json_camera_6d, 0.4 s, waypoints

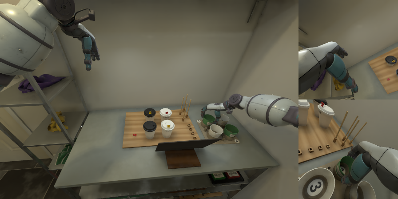R 474 149 933, -1 82 58, -62 -46 64, 75, tips 21 9 153, 34 105 154, 9 104 155. L -277 -186 576, 0 81 58, 12 58 -81, 119, tips 22 14 152, 30 -130 154, 6 -130 154. Base. Camera 747, 0 -81 -58
{"right": {"position": [0.474, 0.149, 0.933], "rotation": [-0.787, 0.352, -0.507, -0.617, -0.456, 0.641], "gripper": 0.075, "thumb": [0.021, 0.009, 0.153], "index": [0.034, 0.105, 0.154], "middle": [0.009, 0.104, 0.155]}, "left": {"position": [-0.277, -0.186, 0.576], "rotation": [0.993, -0.066, 0.098, 0.118, 0.579, -0.806], "gripper": 0.119, "thumb": [0.022, 0.014, 0.152], "index": [0.030, -0.130, 0.154], "middle": [0.006, -0.130, 0.154]}, "base": [0.000, 0.000, 0.000]}

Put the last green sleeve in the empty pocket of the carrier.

{"right": {"position": [0.474, 0.149, 0.934], "rotation": [-0.787, 0.353, -0.507, -0.617, -0.456, 0.641], "gripper": 0.077, "thumb": [0.021, 0.008, 0.153], "index": [0.034, 0.106, 0.154], "middle": [0.009, 0.105, 0.155]}, "left": {"position": [-0.277, -0.185, 0.576], "rotation": [0.993, -0.066, 0.098, 0.118, 0.579, -0.806], "gripper": 0.119, "thumb": [0.022, 0.014, 0.152], "index": [0.030, -0.130, 0.154], "middle": [0.006, -0.130, 0.154]}, "base": [0.000, 0.000, 0.000]}
